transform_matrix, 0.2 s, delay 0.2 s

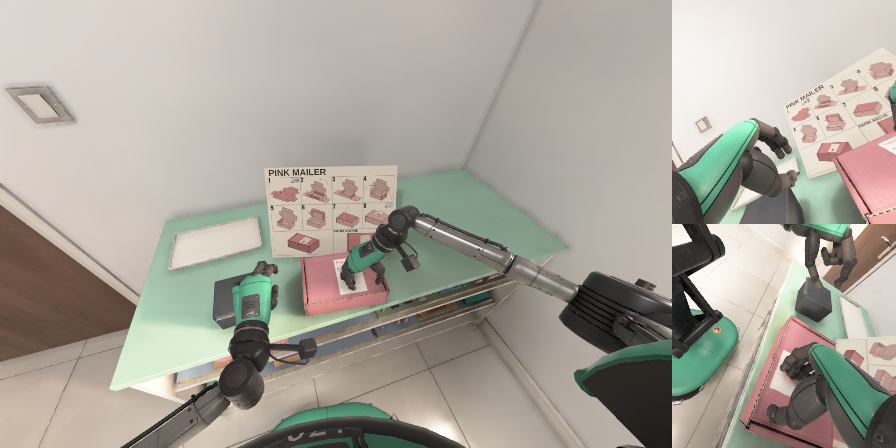R 408 -138 90, -8 -16 -98, 5 99 -16, 52, tips 15 13 124, 21 81 125, 4 79 124, -12 81 122, -28 84 109. L 405 94 160, 72 -9 -69, -70 -10 -71, 24, tips 15 -27 124, 23 -66 125, 7 -66 125, -10 -40 66, -21 -39 60. Base. Head -8 42. Camera 102 -11 630, 71 -10 -70, -14 -99 1
right matrix: -0.996 0.048 -0.080 0.408 0.061 0.985 -0.159 -0.138 0.072 -0.163 -0.984 0.090; gripper: 0.052; thumb: 0.015 0.013 0.124; index: 0.021 0.081 0.125; middle: 0.004 0.079 0.124; ring: -0.012 0.081 0.122; little: -0.028 0.084 0.109
left matrix: 0.008 -0.697 0.717 0.405 -0.991 -0.102 -0.087 0.094 0.134 -0.710 -0.691 0.160; gripper: 0.024; thumb: 0.015 -0.027 0.124; index: 0.023 -0.066 0.125; middle: 0.007 -0.066 0.125; ring: -0.010 -0.040 0.066; little: -0.021 -0.039 0.060
base: 0.000 0.000 0.000
head: -0.140 0.732

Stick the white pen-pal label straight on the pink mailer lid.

right matrix: -0.995 0.048 -0.086 0.408 0.062 0.984 -0.168 -0.141 0.077 -0.172 -0.982 0.107; gripper: 0.075; thumb: 0.015 0.002 0.124; index: 0.021 0.095 0.125; middle: 0.004 0.097 0.126; ring: -0.012 0.093 0.122; little: -0.027 0.090 0.108
left matrix: 0.009 -0.698 0.716 0.406 -0.991 -0.101 -0.087 0.098 0.133 -0.709 -0.692 0.166; gripper: 0.043; thumb: 0.015 -0.016 0.124; index: 0.023 -0.077 0.125; middle: 0.007 -0.078 0.125; little: -0.022 -0.040 0.059
